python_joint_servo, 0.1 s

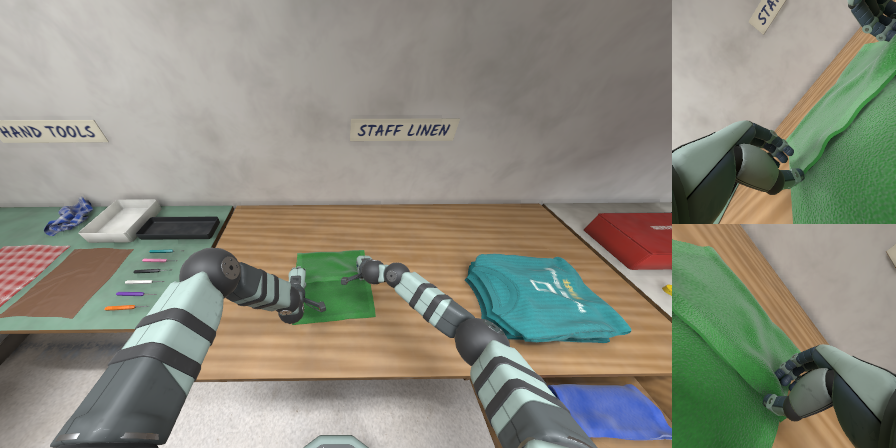R joints 54 18 115 63 27 46 -96, 647 -91 826, 10 1 -100, 99 4 10, 23, tips 12 22 104, 18 57 105, 3 57 105, -11 58 102. L joints 92 2 25 83 23 58 -2, 614 121 833, 47 3 -88, -88 -6 -48, 19, tips 13 -24 105, 17 -55 105, 3 -55 105, -11 -56 102. Torso joints 794. Base. Head 0 42. Camera 140 0 1534, 74 0 -67, 0 -100 0
right.servo_j([0.934, 0.322, 2.015, 1.108, 0.475, 0.809, -1.671])
right.gripper.move(0.023)
right.move_thumb(0.012, 0.022, 0.104)
right.move_index(0.018, 0.057, 0.105)
right.move_middle(0.003, 0.057, 0.105)
right.move_ring(-0.011, 0.058, 0.102)
left.servo_j([1.604, 0.039, 0.435, 1.454, 0.408, 1.006, -0.036])
left.gripper.move(0.019)
left.move_thumb(0.013, -0.024, 0.105)
left.move_index(0.017, -0.055, 0.105)
left.move_middle(0.003, -0.055, 0.105)
left.move_ring(-0.011, -0.056, 0.102)
torso.move(0.794)
base.move(0.000, 0.000, 0.000)
head.move(0.001, 0.732)

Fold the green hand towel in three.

right.servo_j([0.911, 0.338, 2.065, 1.165, 0.527, 0.857, -1.665])
right.gripper.move(0.027)
right.move_thumb(0.012, 0.019, 0.104)
right.move_index(0.018, 0.059, 0.106)
right.move_middle(0.003, 0.059, 0.105)
right.move_ring(-0.011, 0.059, 0.102)
left.servo_j([1.642, 0.059, 0.461, 1.503, 0.441, 0.951, -0.036])
left.gripper.move(0.024)
left.move_thumb(0.013, -0.021, 0.105)
left.move_index(0.017, -0.056, 0.105)
left.move_middle(0.003, -0.057, 0.105)
left.move_ring(-0.011, -0.058, 0.102)
